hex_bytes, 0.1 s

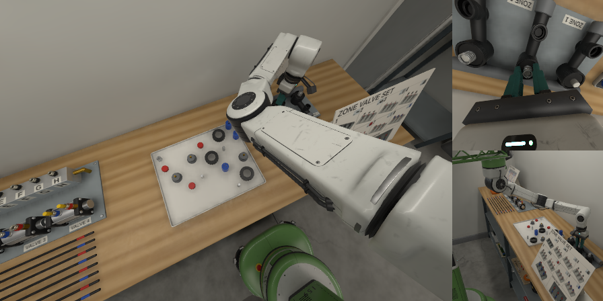R 252 553 472, 0 100 0, -63 0 -78, 24. Base. Head -28 68. Camera 630, 0 93 37, 100 0 0

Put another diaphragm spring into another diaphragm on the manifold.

800800800800800800ACE800800800800800
